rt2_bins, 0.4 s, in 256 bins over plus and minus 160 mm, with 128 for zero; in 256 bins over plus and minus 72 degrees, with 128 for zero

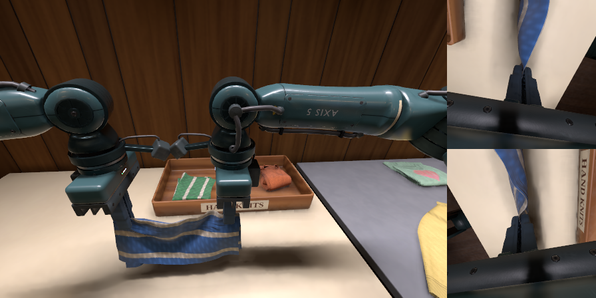R 358 -31 944, 0 2 -100, 100 -1 0, 2. L 360 156 943, 0 -1 -100, -100 1 0, 3. Base. Camera 120 -6 1211, 88 -6 -47, -7 -100 0

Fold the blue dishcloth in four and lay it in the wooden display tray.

0 128 124 128 131 128 128 254 128 132 128 128 128 128 255 128 128 128
